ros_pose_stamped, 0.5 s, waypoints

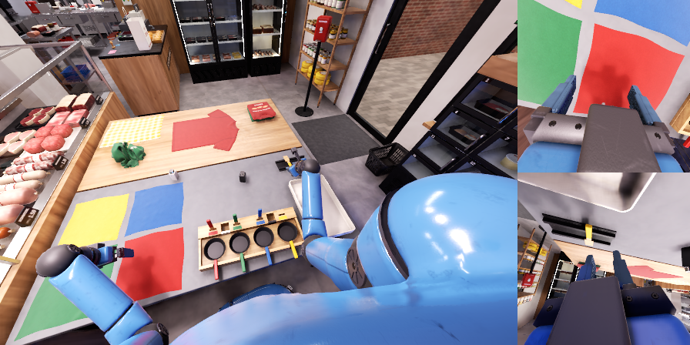R 622 -423 114, 68 -8 -73, -20 94 -29, 33. L 451 412 118, 26 0 -97, 0 -100 0, 94. Base. Camera 102 -28 820, 60 -23 -77, -36 -93 0
right_pose: {position: {x: 0.6223, y: -0.4228, z: 0.1138}, orientation: {x: -0.147, y: 0.919, z: -0.101, w: 0.353}}
right_gripper: {position: 0.0329}
left_pose: {position: {x: 0.4509, y: 0.4120, z: 0.1179}, orientation: {x: -0.991, y: -0.002, z: -0.131, w: 0.001}}
left_gripper: {position: 0.0940}
base: {forward: 0.0000, left: 0.0000, turn_left: 0.000}

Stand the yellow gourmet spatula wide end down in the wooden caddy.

right_pose: {position: {x: 0.6701, y: -0.4706, z: 0.0599}, orientation: {x: 0.050, y: 0.932, z: -0.020, w: 0.358}}
left_pose: {position: {x: 0.4509, y: 0.4122, z: 0.1178}, orientation: {x: -0.991, y: -0.002, z: -0.131, w: 0.001}}
base: {forward: 0.0000, left: 0.0001, turn_left: 0.000}
